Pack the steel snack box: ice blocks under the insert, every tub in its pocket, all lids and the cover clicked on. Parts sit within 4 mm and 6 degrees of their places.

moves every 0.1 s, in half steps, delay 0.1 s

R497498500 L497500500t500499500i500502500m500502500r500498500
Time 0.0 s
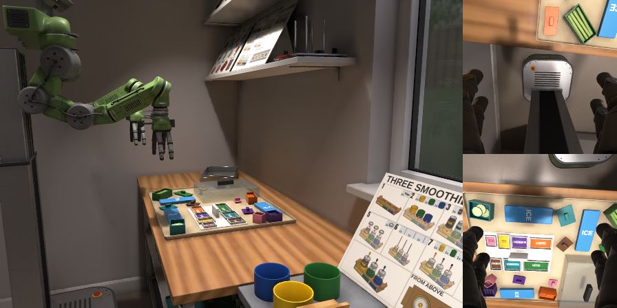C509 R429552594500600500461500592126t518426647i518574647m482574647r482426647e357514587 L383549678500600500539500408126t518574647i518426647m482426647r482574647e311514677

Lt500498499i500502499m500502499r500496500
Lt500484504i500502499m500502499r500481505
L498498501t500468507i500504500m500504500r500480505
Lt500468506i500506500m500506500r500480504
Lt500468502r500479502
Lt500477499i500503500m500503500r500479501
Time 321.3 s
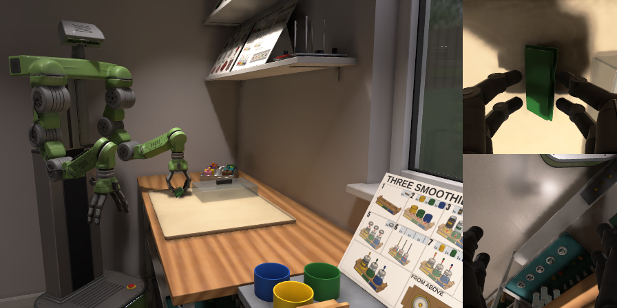C509 R379608577500600500545500589126t518426647i518574647m482574647r482426647e318571616 L432609671500600500597500525041t518529647i518471647m482471646r482529647e365566704

L483500498
L483492498
L488486497
L488484497
L488484497
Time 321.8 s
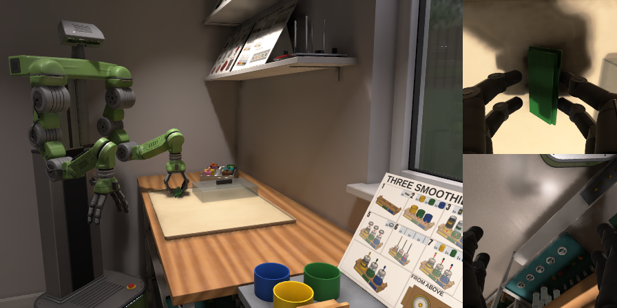C509 R379608577500600500545500589126t518426647i518574647m482574647r482426647e318571616 L429609671500600500597500525041t518529647i518471647m482471646r482529647e363566704

L486486498
L486486498
L483488498
L482490496
L482492496
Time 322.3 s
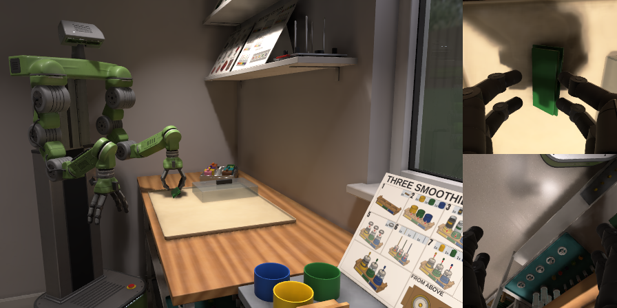C509 R379608577500600500545500589126t518426647i518574647m482574647r482426647e318571616 L425605670500600500597500525041t518529647i518471647m482471646r482529647e360564705

L482494496
L482494496
L480496497
L479498496
L482498496
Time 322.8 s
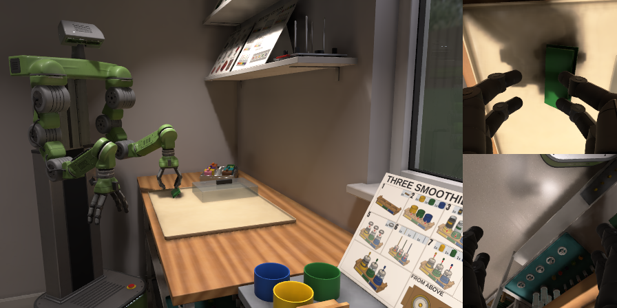C509 R379608577500600500545500589126t518426647i518574647m482574647r482426647e318571616 L421603669500600500597500525041t518529647i518471647m482471646r482529647e358564707

L489490499
L494480499
L497484500
L498494501
hold
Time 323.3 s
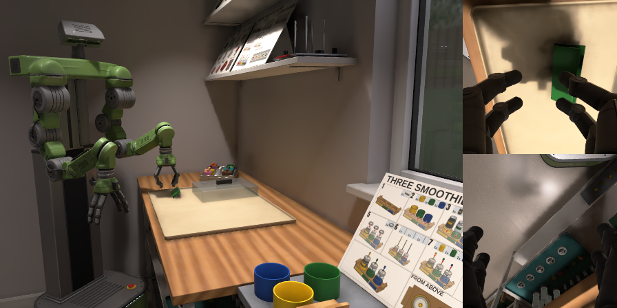C509 R379608577500600500545500589126t518426647i518574647m482574647r482426647e318571616 L419601668500600500597500525041t518529647i518471647m482471646r482529647e357562707

hold
L515500506
L530502510500498500500
L540504512
L543506513
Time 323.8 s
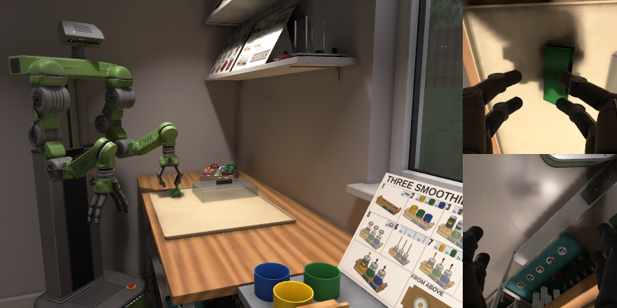C509 R379608577500600500545500589126t518426647i518574647m482574647r482426647e318571616 L423601669500600500597500526041t518529647i518471647m482471646r482529647e359562706

L533520510
L518536507
L506540505
L501534502
L493522498
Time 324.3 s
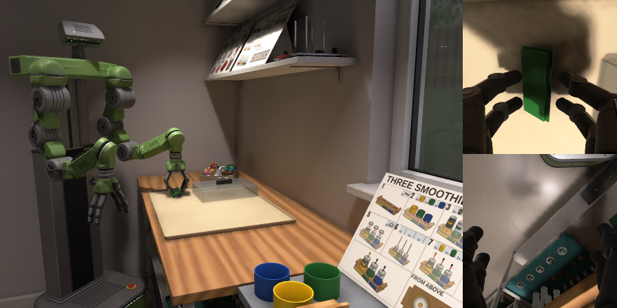C509 R379608577500600500545500589126t518426647i518574647m482574647r482426647e318571616 L429610671499600500597501526041t518529647i518471647m482471646r482529647e363567704

L488508497
L486500498
L486496498
L489492499
L492490499
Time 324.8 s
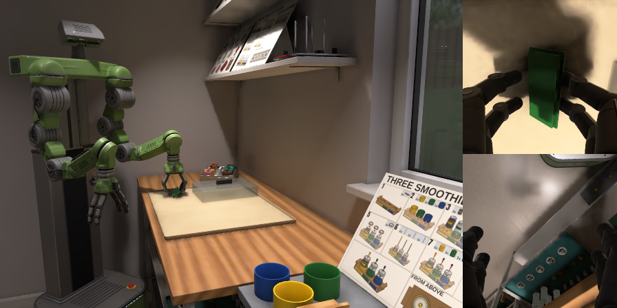C509 R379608577500600500545500589126t518426647i518574647m482574647r482426647e318571616 L427610670500600500597500526041t518529647i518471647m482471646r482529647e361567705

L492488499
L492488499
L492488499
L490490497
L489492499
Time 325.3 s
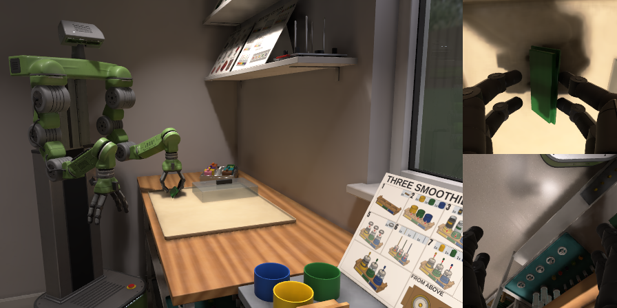C509 R379608577500600500545500589126t518426647i518574647m482574647r482426647e318571616 L424607670500600500597500526041t518529647i518471647m482471646r482529647e360566706

L490492500
L493494500
hold
hold
hold
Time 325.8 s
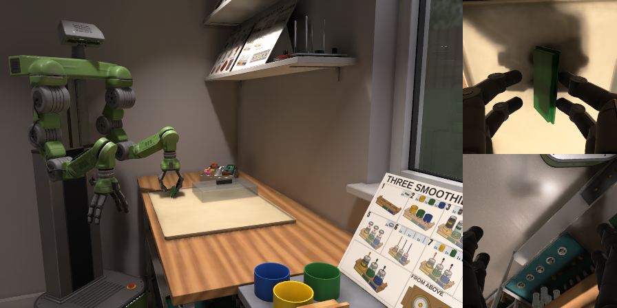C509 R379608577500600500545500589126t518426647i518574647m482574647r482426647e318571616 L423606669500600500597500526041t518529647i518471647m482471646r482529647e359566706

L494496499
L492494499
L492494499
L490494497
L489494499
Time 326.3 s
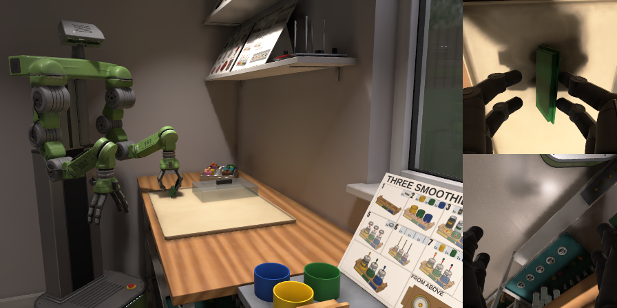C509 R379608577500600500545500589126t518426647i518574647m482574647r482426647e318571616 L422606669500600500597500526041t518529647i518471647m482471646r482529647e358565706

L486494498
L485496497
L483498498
L482498496
L481498495
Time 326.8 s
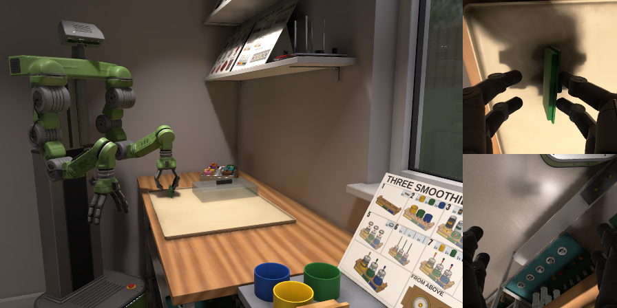C509 R379608577500600500545500589126t518426647i518574647m482574647r482426647e318571616 L418605668500600500597500526041t518529647i518471647m482471646r482529647e356565708

L479500496
L480502497
L482504496
L482504496
L482502496
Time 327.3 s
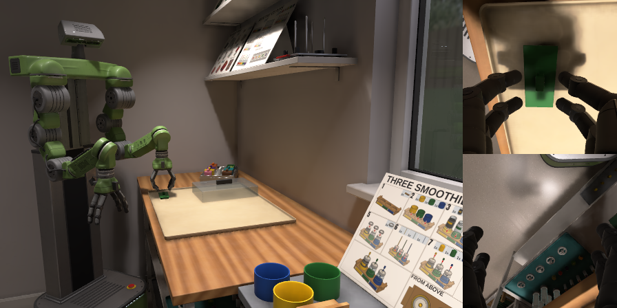C509 R379608577500600500545500589126t518426647i518574647m482574647r482426647e318571616 L414605667500600500597500526041t518529647i518471647m482471646r482529647e354565709

L483500498
L489498499
hold
hold
L498500501
L500500500497500500500t500496499i500503500m500503500r500497500
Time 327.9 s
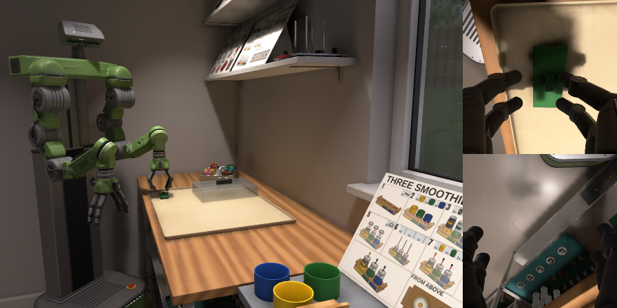C509 R379608577500600500545500589126t518426647i518574647m482574647r482426647e318571616 L411605666500600500597500526041t518529647i518471647m482471646r482529647e352566711

L506502495489500496500t500494499i500509500m500508500r500491500e491500505
L514502492480500493500t500494500i500510500m500511500r500490500
L517504489474500492500t500495500i500505500m500505500r500495500
L515504491472498494500t500496500i500504500m500505500r500496500
L511508494482498496500i500504499m500503499r500496499
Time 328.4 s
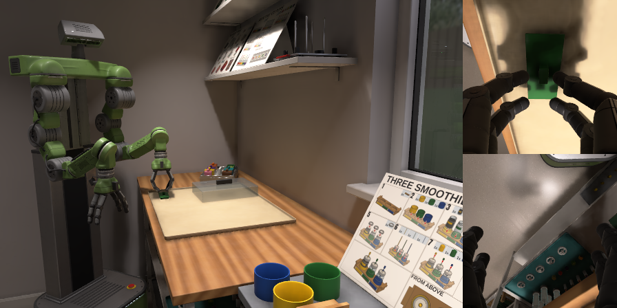C509 R379608577500600500545500589126t518426647i518574647m482574647r482426647e318571616 L414606663504599485597500526026t518521647i518480647m482479647r482520647e350568712

L503514498t500493497i500512496m500511496r500488496
L500516500t500499499i500503499m500502499r500497499
L498512501t500493498i500509497m500509497r500491497
L497506502t500490497i500513495m500514495r500487495
Lt500489496i500515494m500516494r500485494
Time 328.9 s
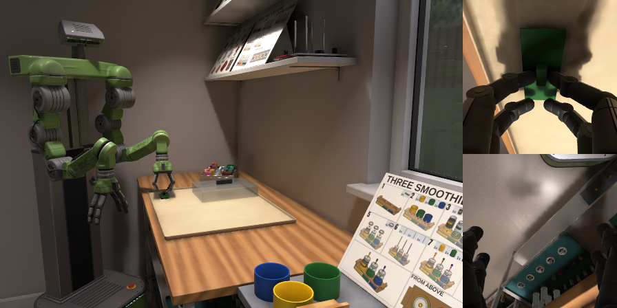C509 R379608577500600500545500589126t518426647i518574647m482574647r482426647e318571616 L415610663505598480596501527010t518515645i518489644m482488644r482511644e348570712

L498500501t500505503i500491503m500491504r500510504
Lt500506503i500489504
Lt500507503i500488504
Li500495501r500505501
Lt500496500i500504500m500504500r500495500
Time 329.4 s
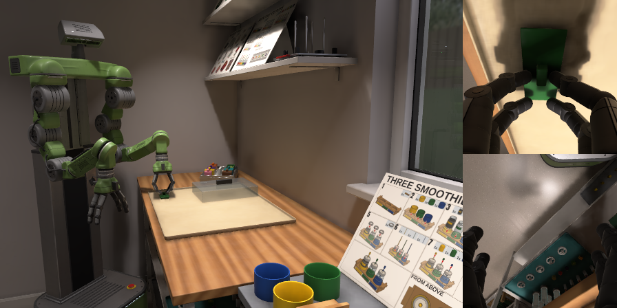C509 R379608577500600500545500589126t518426647i518574647m482574647r482426647e318571616 L415609663505598480596500527021t518518647i518482647m482483647r482518647e348570712

L498500501t500494500r500495500
Lm500505500r500495500
Lt500494500i500505500m500505500r500495500
Lt500497499i500504499m500504499r500496499
Lt500491496i500513495m500512495r500487495
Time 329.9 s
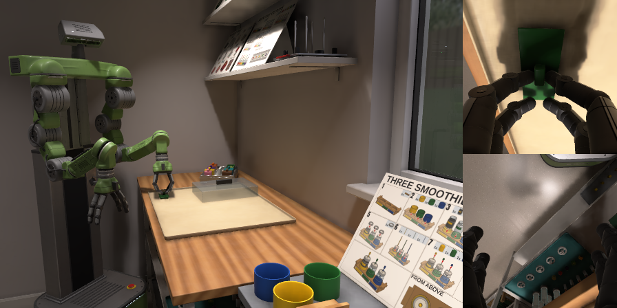C509 R379608577500600500545500589126t518426647i518574647m482574647r482426647e318571616 L415609663505598480596500527010t518512647i518486647m482489647r482511647e348570712

Lt500485492i500522489m500519490r500480489
Lt500486493i500520490r500483491
Lt500492497i500512495m500507497r500493497
L500496500t500494497i500510496m500504498r500496498
L500494500
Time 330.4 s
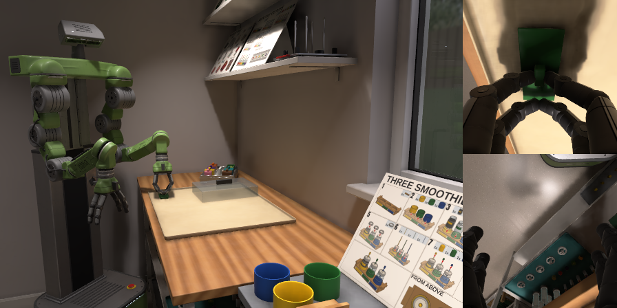C509 R379608577500600500545500589126t518426647i518574647m482574647r482426647e318571616 L415610663505598480596500527007t518511646i518488646m482494644r482505644e348570712

L498490501
L498484501
L498486501
L498492501
hold
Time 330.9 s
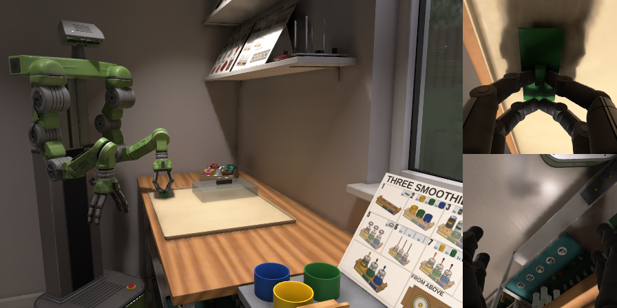C509 R379608577500600500545500589126t518426647i518574647m482574647r482426647e318571616 L415607663505598480596500527007t518512646i518488646m482493644r482506644e348569712

hold
hold
L504472502
L514444505500496500500
L541432514500484500500t500492497i500511495m500506497r500494497
L571436523500474500500t500490496i500513494m500508496r500492496
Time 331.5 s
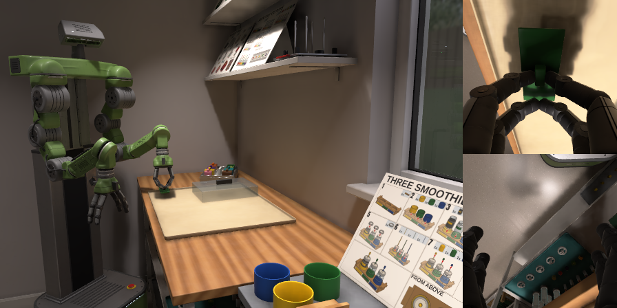C509 R379608577500600500545500589126t518426647i518574647m482574647r482426647e318571616 L417601663506598480596500528007t518512646i518488646m482493644r482506644e350568711

L592446530502468499500t500489495i500516493m500511495r500489495
L598460533502466499500t500493497i500509496m500505498r500495498
L601472536500464500500t500491497i500512495m500507497r500493497
L601480543500464500500t500490496i500514494m500509496r500491496
L599486550500464497500t500488495i500517492m500512494r500488494
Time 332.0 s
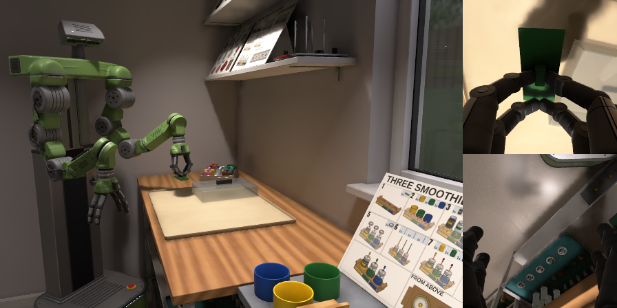C509 R379608576500600500545500589126t518426647i518574647m482574647r482426647e318571616 L443588672511598482582501557007t518511646i518488646m482494644r482506644e373561703

L596490555500464497500t500487494i500519491m500514493r500486493
L593492562502466499500t500485493i500521490m500516492r500484492
L591492566502466499500t500484492i500522489m500517491r500483491
L588492568500464497500i500523488m500518491r500482490
L585494571500464497500t500484492
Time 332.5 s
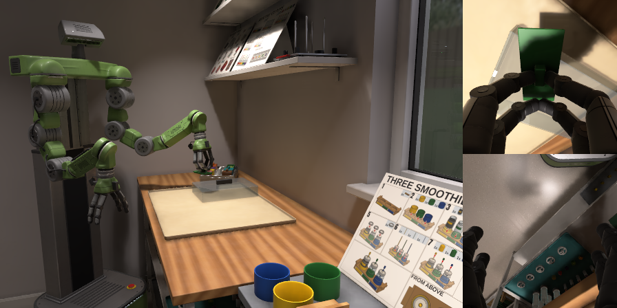C509 R379608577500600500545500589126t518426647i518574647m482574647r482426647e317571616 L469586688515598487560501580006t518511646i518488646m482494644r482505644e392558704

L581494576502464496500
L579492580503462498500
L575492581502462499500
L570492585500460497500
L563492585500460497500
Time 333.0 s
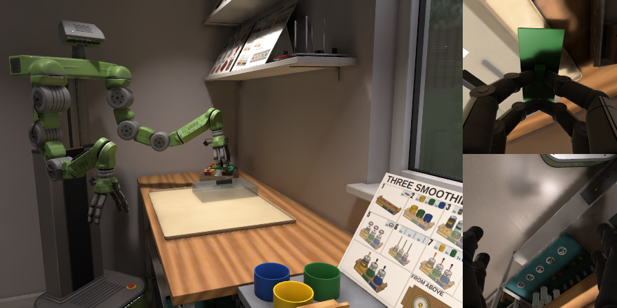C509 R379608577500600500545500589126t518426647i518574647m482574647r482426647e317571616 L489584707518598493534501594006t518511646i518488646m482495644r482505644e406553709

L559492586500460497500
L552492584502460496500
L545492581502460496500
L537494578502460499500
L531496577502460499500
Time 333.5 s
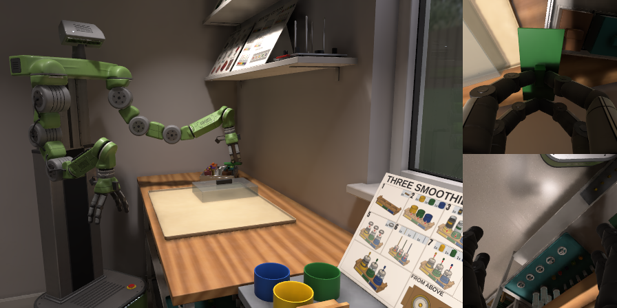C509 R379608577500600500545500589126t518426647i518574647m482574647r482426647e317571616 L504583730520598500497500600006t518511646i518488646m482495644r482505644e419545718

L525498574500462497500
L518498569500462497500
L511498567502460499500
L506498564502460499500
L501498560502460499500
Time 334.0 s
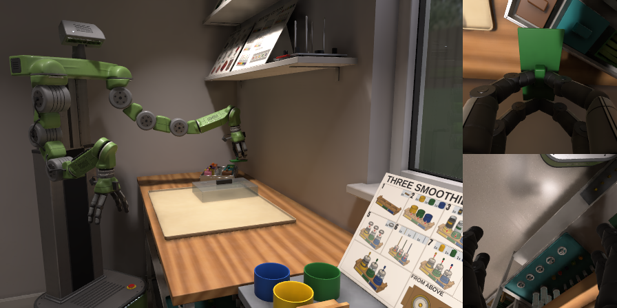C509 R379608577500600500545500589126t518426647i518574647m482574647r482426647e317571616 L511582750519598507462500592006t518511646i518488646m482495644r482505644e426536726

L495498559502460499500
L490498556502462499500
L485496552502462499500t500489495i500516493m500511495r500489495
L478496547502460499500t500493497i500510496m500505498r500495498
L475498542502460499500
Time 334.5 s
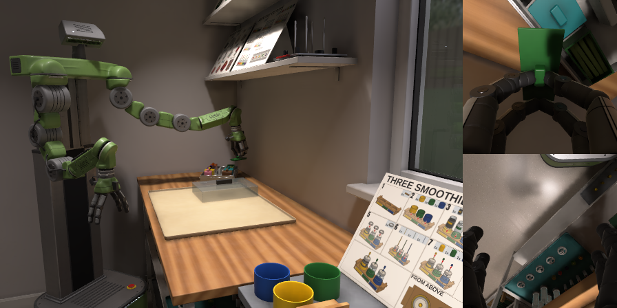C509 R379608577500600500545500589126t518426647i518574647m482574647r482426647e317571616 L510582766515598514431500573006t518511646i518488646m482494644r482505644e428531732

L473500541500462500500
L472502539500462500500
L471504538502460499500
L468508534502460499500
L469510532500462500500
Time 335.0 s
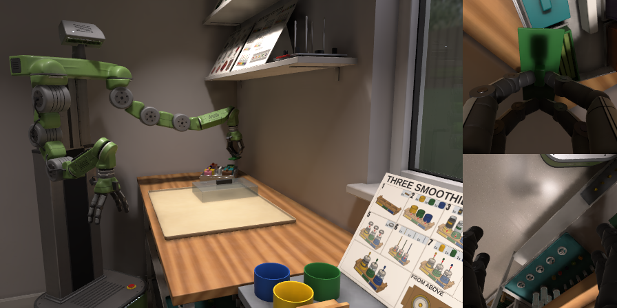C509 R379608577500600500545500589126t518426647i518574647m482574647r482426647e317571616 L503583778509598519410500543007t518511646i518488646m482494644r482506644e426532737

L468512530500462500500
L471510525500468500500
L478508517500476500500
L486504508500486500500
hold
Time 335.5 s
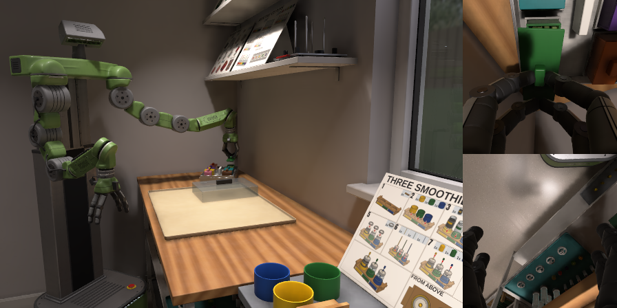C509 R379608577500600500545500589126t518426647i518574647m482574647r482426647e317571616 L496587785503598521401500513007t518511646i518488646m482494644r482506644e424533740

hold
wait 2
L496496498
hold
L496496498
L496496498
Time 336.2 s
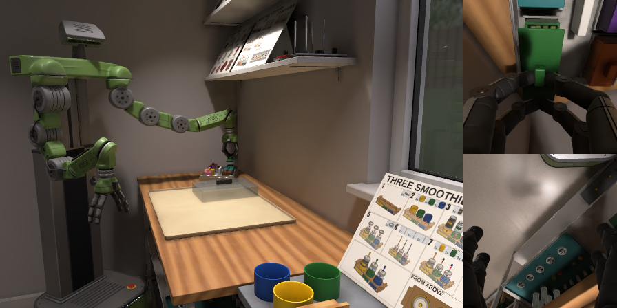C509 R379608577500600500545500589126t518426647i518574647m482574647r482426647e317571616 L495587785502598521401500511007t518511646i518488646m482494644r482506644e424534740

hold
hold
L496502498502498493500
L492510496505498486500
L490518497505498486500
L494520499504500489500
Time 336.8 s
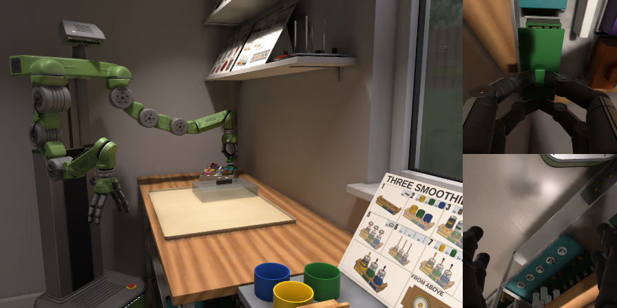C509 R379608577500600500545500589126t518426647i518574647m482574647r482426647e317571616 L495589785508597523401506510007t518511646i518488646m482494644r482506644e420541738

L498520501
L500518503502500499500
L500516503
L497516500
L491508495
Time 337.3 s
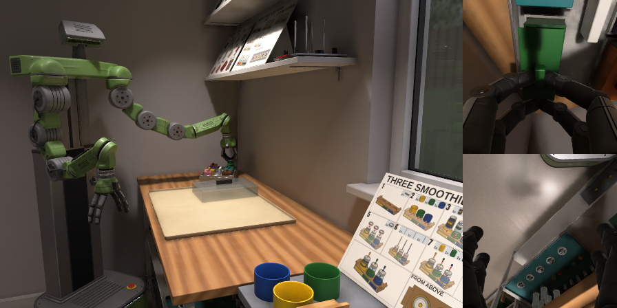C509 R379608577500600500545500589126t518426647i518574647m482574647r482426647e317571616 L495594786511596525401509510007t518511646i518488646m482494644r482506644e419544737

L488502491498500501500
L494502495497500510500
L502504499495500516500
L506504501497500515500t500492497i500513495m500507497r500493497
L504504499498500507500t500490496i500515494m500509496r500490496
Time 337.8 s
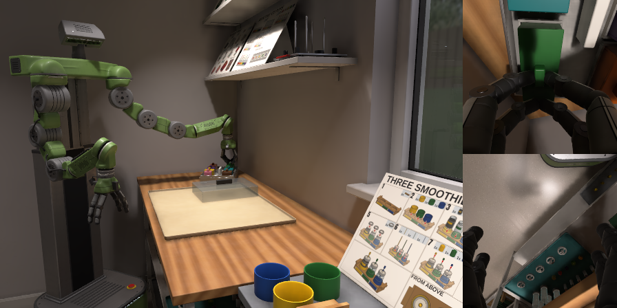C509 R379608577500600500545500589126t518426647i518574647m482574647r482426647e317571616 L494596785505597523401503510007t518511646i518488646m482494644r482506644e421540738

L500510500t500492497i500513495m500507497r500493497
L497520500500500500500i500512495
L497522500t500490496i500514494m500509496r500491495
Lt500488495i500517493m500511494r500488494
L497520500t500487494i500519491m500514493r500486493
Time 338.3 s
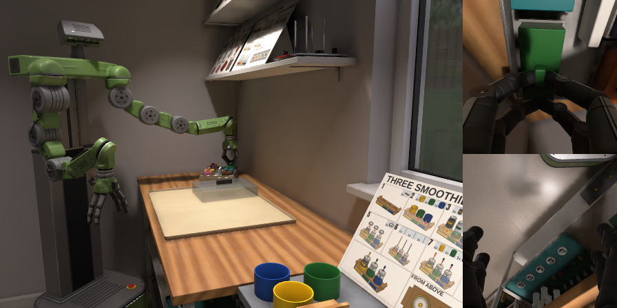C509 R378608576500600500545500589126t518426647i518574647m482574647r482426647e317571616 L495597785502598522400500510007t518511646i518488646m482494644r482506644e424535739

Lt500485494i500521490m500516492r500484492
Lt500488495i500517493m500513494r500487494
L496514498t500496499i500506498m500504498r500496498
L497508500t500501500i500499500m500499500r500501500
L497504500t500502500i500498500m500498500r500501500
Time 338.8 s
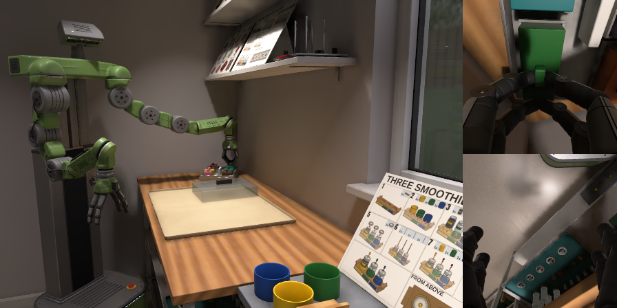C509 R379608576500600500545500589126t518426647i518574647m482574647r482426647e318571616 L495597785502598522400499510007t518511646i518488646m482494644r482505644e424535739

L496500498t500502500i500498500m500498500r500502500
L496498498t500503501i500497501m500498500r500502500
L496492498t500505500i500494500m500494500r500507500
L495472494500502500500t500506501i500493501m500493501r500508501
L495452481500506500500i500495501m500493502r500508502
